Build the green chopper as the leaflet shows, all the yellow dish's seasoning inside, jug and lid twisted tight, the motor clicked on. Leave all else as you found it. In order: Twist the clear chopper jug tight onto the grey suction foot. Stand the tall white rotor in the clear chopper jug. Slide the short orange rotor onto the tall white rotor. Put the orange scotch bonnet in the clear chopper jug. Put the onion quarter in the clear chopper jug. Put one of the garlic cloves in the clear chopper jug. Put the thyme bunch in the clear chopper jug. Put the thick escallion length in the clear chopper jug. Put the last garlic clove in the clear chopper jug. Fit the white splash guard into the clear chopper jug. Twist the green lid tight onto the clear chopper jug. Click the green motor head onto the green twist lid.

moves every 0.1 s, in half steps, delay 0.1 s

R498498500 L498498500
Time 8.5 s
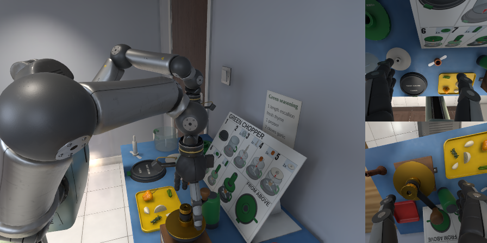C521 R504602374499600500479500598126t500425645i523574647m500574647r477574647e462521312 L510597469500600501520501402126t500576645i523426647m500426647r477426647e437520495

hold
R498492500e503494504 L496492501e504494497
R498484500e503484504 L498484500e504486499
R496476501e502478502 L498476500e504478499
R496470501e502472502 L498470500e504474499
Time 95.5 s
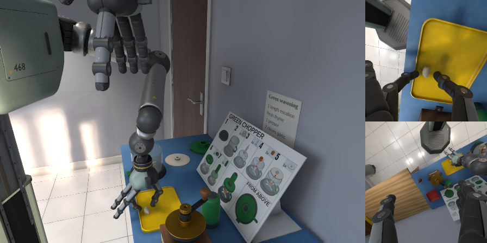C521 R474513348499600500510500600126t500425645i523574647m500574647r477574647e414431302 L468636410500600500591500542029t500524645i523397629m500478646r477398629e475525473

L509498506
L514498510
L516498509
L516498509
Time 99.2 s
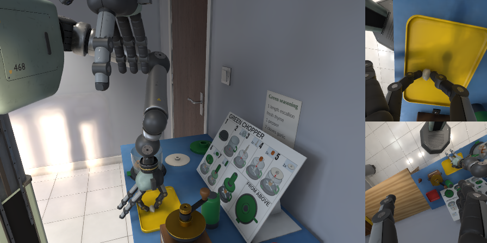C521 R474513348499600500510500600126t500425645i523574647m500574647r477574647e414431302 L472638412500600500593500538014t500517645i523398629m500485647r477398629e474526475

Lr500505504
Li500502502m500504499r500505504
Li500504503
hold
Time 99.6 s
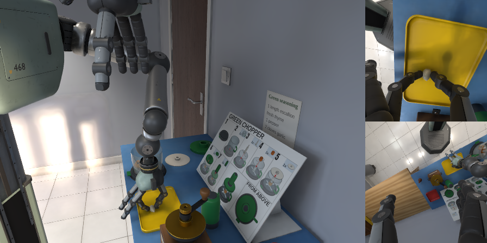C521 R474513348499600500510500600126t500425645i523574647m500574647r477574647e414431302 L472638412500600500593500538014t500517645i523401632m500486647r477403634e474526475

Li500502502r500502502
Li500502501
L498496500
L498492500i500501500r500500499
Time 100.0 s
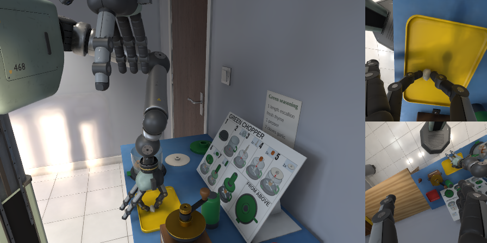C521 R474513348499600500510500600126t500425645i523574647m500574647r477574647e414431302 L472638412500600500593500538014t500517645i523406636m500486647r477405636e474525475

L498482502
L497470505e507478503
L490460510i500500501r500500501
L478452525
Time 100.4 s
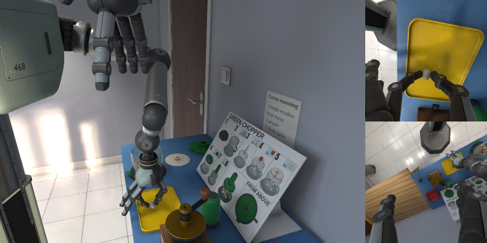C521 R474513348499600500510500600126t500425645i523574647m500574647r477574647e414431302 L472633413500600500593500538014t500517645i523405635m500486647r477405635e475523475

L464446544
L451446564500498500500i500499499r500498499
L446446581500496500500i500497498
L446448592
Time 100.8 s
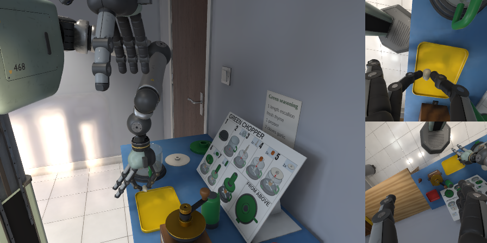C521 R474513347499600500510500600126t500425645i523574647m500574647r477574647e414431302 L464622423500600500592500539014t500517645i523405636m500486647r477405636e475517485

L452448601500498500500e472456597
L463448603502496500500r500501500e464452600
L473446605
L481448605500498502500r500502501
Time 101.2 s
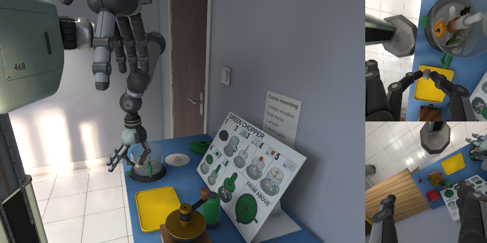C521 R474513348499600500510500600126t500425645i523574647m500574647r477574647e414431302 L455611444501600500591499541014t500517645i523402634m500486647r477404634e468508506

L490458608500498502500
L500474608502496500500
L509496600
L514520585500498500500
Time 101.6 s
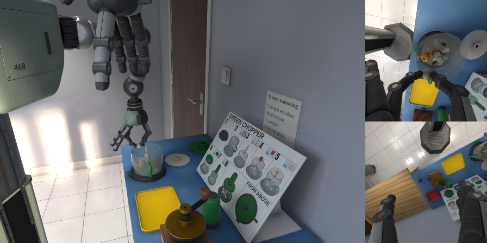C521 R474513348499600500510500600126t500425645i523574647m500574647r477574647e414431302 L453603467500600500590500543014t500517645i523402633m500486647r477405635e450501531

L514544562e449506534
L509560537502498500500
L505564517
L501558504500500500500
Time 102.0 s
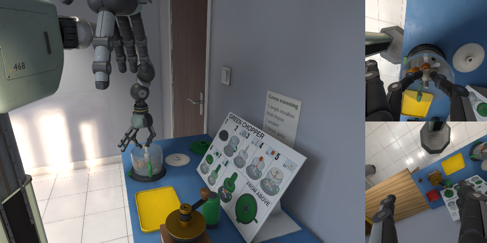C521 R474513348499600500510500600126t500425645i523574647m500574647r477574647e415431302 L456616480500600500590500544014t500517645i523402633m500486647r477405635e438504540

L498542500
L498528498
L498512498
hold
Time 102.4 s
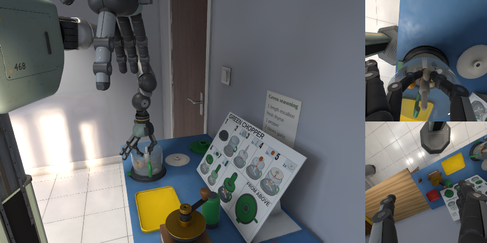C521 R474513348499600500510500600126t500425645i523574647m500574647r477574647e414431302 L456623480500600500590500544014t500517645i523402633m500486647r477405635e439507538

hold
hold
hold
hold
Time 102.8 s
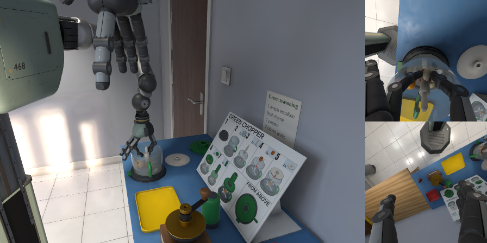C521 R474513348499600500510500600126t500425645i523574647m500574647r477574647e415431302 L456623480500600500590500544014t500517645i523402633m500486647r477405635e439507539

L497498496
hold
hold
hold
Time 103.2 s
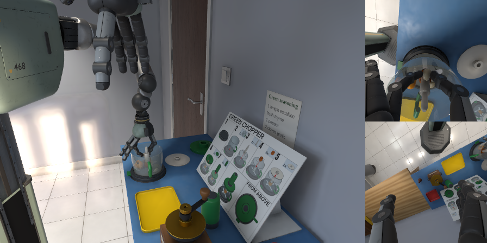C521 R474513348499600500510500600126t500425645i523574647m500574647r477574647e415431302 L456623480500600500590500544014t500517645i523402633m500486647r477405635e439507538

Lt500498499m500502499
L498496498t500499500m500501500
L498494498t500501500m500499500
L498492498
L498490498t500502500m500499500
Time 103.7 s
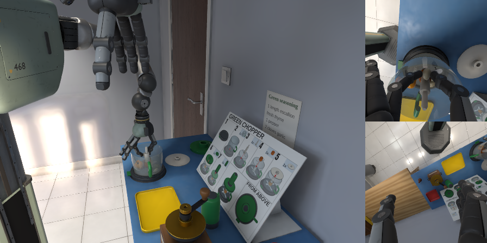C521 R474513348499600500510500600126t500425645i523574647m500574647r477574647e414431302 L456622480500600500590500544015t500518645i523402633m500485647r477405635e439507538

L498486498m500498500
L498470500t500505500i500498498m500494500r500496497
L498450502t500501500i500496497m500498500r500494496
L503436514500506500500t500503500m500496500r500494495
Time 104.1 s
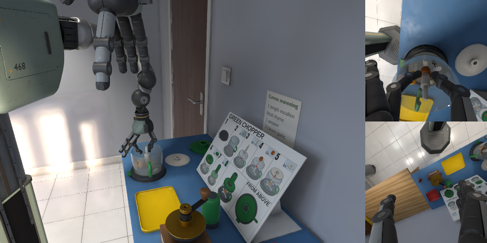C521 R474513348499600500510500600126t500425645i523574647m500574647r477574647e414431302 L456616480500600500590500544022t500521645i523401632m500481647r477402633e437504540

L510436529500514500500t500505500i500497497m500494500r500496497
L522456549502524500500t500509500i500498498m500491500
L537482564502534500500r500497497
L554516567500544500500r500498498
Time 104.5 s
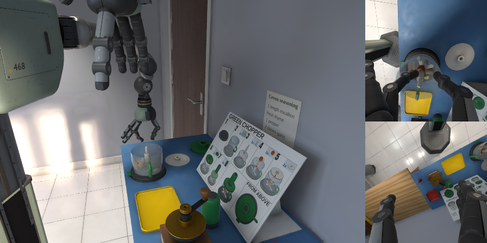C521 R473513348499600500510500600126t500425645i523574647m500574647r477574647e414431302 L460606487500600500595500531033t500526645i523398630m500475647r477399631e430501544

L568544560500552500500e513500495
L584564545502554500500r500497498e554504473
L594570525502554498500
L586564502500546498500r500498498
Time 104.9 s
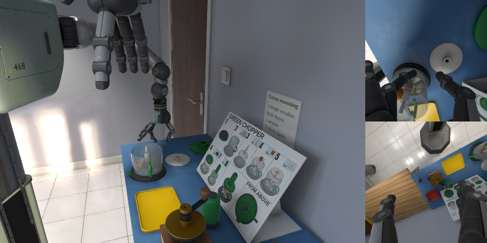C521 R474513348499600500510500600126t500425645i523574647m500574647r477574647e415431302 L479619500499600500599500489040t500530645i523398629m500472647r477398630e436502541

L573552490500538498500
L555534488500528498500
L531518490502516498500
L511506494
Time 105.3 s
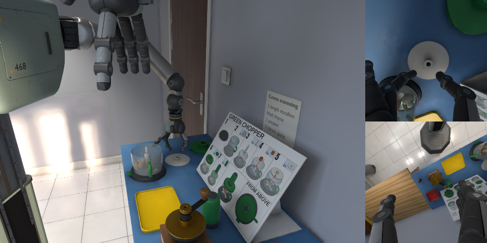C521 R474513348499600500510500600126t500425645i523574647m500574647r477574647e414431302 L491628499500600500595500468040t500530645i523398629m500472647r477397629e447506533

hold
L498498498500500500500
hold
hold
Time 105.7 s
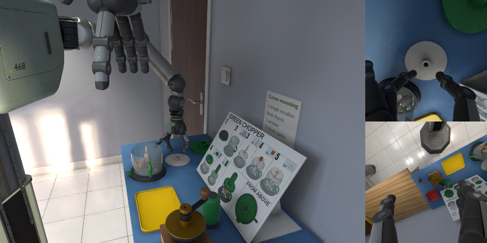C521 R474513348499600500510500600126t500425645i523574647m500574647r477574647e414431302 L492628498500600500594500467040t500530645i523398629m500472647r477397629e448506532

L498504500
L498510502
L499520504
L499528504
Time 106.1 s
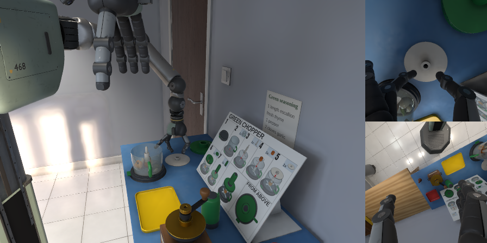C521 R474513348499600500510500600126t500425645i523574647m500574647r477574647e414431302 L492631499500600500595500467040t500530645i523398629m500472647r477397629e448507532

L497534505
L498532502t500497500m500502500e504528491
L498524500t500494500m500506500e501526494
L498514498t500490500m500509500
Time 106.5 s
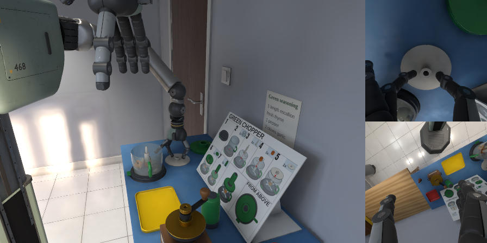C521 R474513348499600500510500600126t500425645i523574647m500574647r477574647e414431302 L492638500499600500595501467036t500528645i523398629m500474647r477397629e449512530

L498506498t500489500m500511500
Lt500495499i500501501m500506499r500502501
Lt500494498i500506505m500509497r500506505
Lr500506505
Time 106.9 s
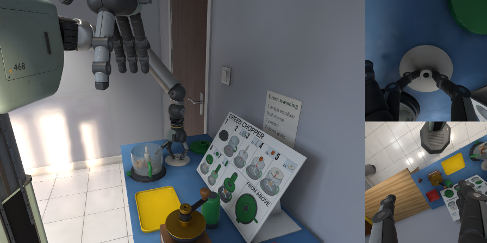C521 R474513348499600500510500600126t500425645i523574647m500574647r477574647e414431302 L492638500500600500595500467023t500521645i523399630m500481647r477399631e449513530

Lt500493498i500506505m500509497r500506505
Li500506505r500506505
Li500507505r500507505
Li500507505r500507504
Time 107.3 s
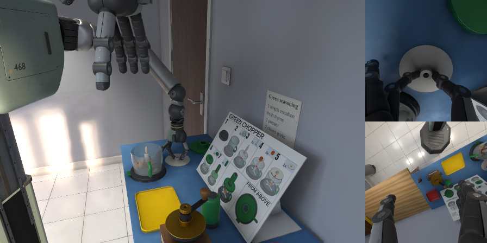C521 R474513348499600500510500600126t500425645i523574647m500574647r477574647e414431302 L492639500500600500595500467022t500520645i523405636m500481646r477405636e449513530

Lr500507504
Li500505503r500507504
hold
L498498500i500503502r500505503
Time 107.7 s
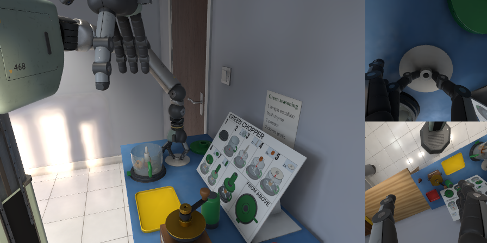C521 R474513348499600500510500600126t500425645i523574647m500574647r477574647e414431302 L492639500500600500595500467022t500520645i523412640m500481646r477414641e449513530

L498490500i500503502
L498478500
L498456498
L496436499
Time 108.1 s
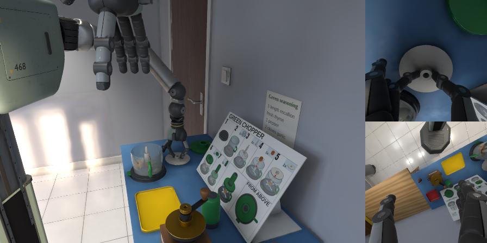C521 R474513348499600500510500600126t500425645i523574647m500574647r477574647e414431302 L492634500500600500595500467022t500520645i523415642m500481646r477417643e448510532

L495420497
L488410492
L474406483
L459408469e474466521
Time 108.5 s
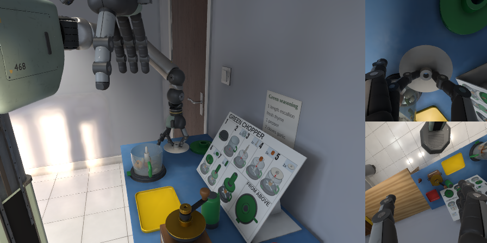C521 R474513348499600500510500600126t500425645i523574647m500574647r477574647e414431302 L490618499500600500595500467022t500520645i523415642m500481646r477417643e443505536

L438424453e481468516
L423440439e486478511
L414464433
L413482429
